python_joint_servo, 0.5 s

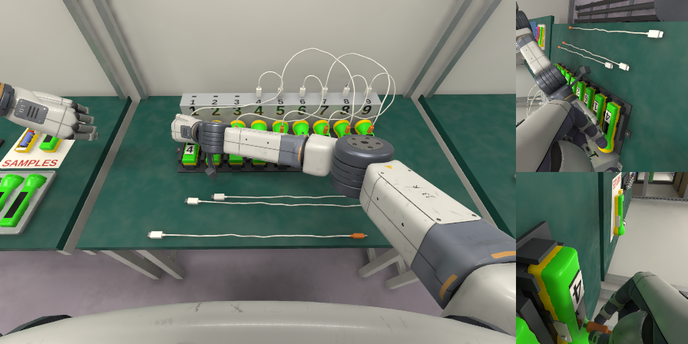R joints 65 -3 -91 63 16 -28 -5, 655 210 73, 80 3 -59, -1 100 5, 0, tips 15 38 124, 16 59 126, 7 45 62, -10 43 56, -22 42 51. L joints 124 84 -127 101 -56 60 64, 508 401 216, 60 1 -80, 28 93 22, 13, tips 15 -27 124, 16 -67 125, 6 -43 74, -10 -41 66, -21 -39 59. Torso joints 704. Base. Head 0 55. Camera 120 0 605, 57 0 -82, 0 -100 0
right.servo_j([1.134, -0.058, -1.582, 1.097, 0.276, -0.485, -0.084])
right.gripper.move(0.000)
right.move_thumb(0.015, 0.038, 0.124)
right.move_index(0.016, 0.059, 0.126)
right.move_middle(0.007, 0.045, 0.062)
right.move_ring(-0.010, 0.043, 0.056)
right.move_little(-0.022, 0.042, 0.051)
left.servo_j([2.159, 1.458, -2.216, 1.761, -0.971, 1.046, 1.123])
left.gripper.move(0.013)
left.move_thumb(0.015, -0.027, 0.124)
left.move_index(0.016, -0.067, 0.125)
left.move_middle(0.006, -0.043, 0.074)
left.move_ring(-0.010, -0.041, 0.066)
left.move_little(-0.021, -0.039, 0.059)
torso.move(0.704)
base.move(0.000, 0.000, 0.000)
head.move(0.001, 0.961)

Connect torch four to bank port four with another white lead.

right.servo_j([1.105, -0.056, -1.571, 1.082, 0.215, -0.466, -0.074])
right.move_thumb(0.018, 0.056, 0.117)
right.move_index(0.019, 0.039, 0.118)
right.move_little(-0.022, 0.042, 0.050)
left.servo_j([2.156, 1.452, -2.217, 1.754, -0.966, 1.044, 1.120])
left.gripper.move(0.014)
left.move_index(0.015, -0.066, 0.125)
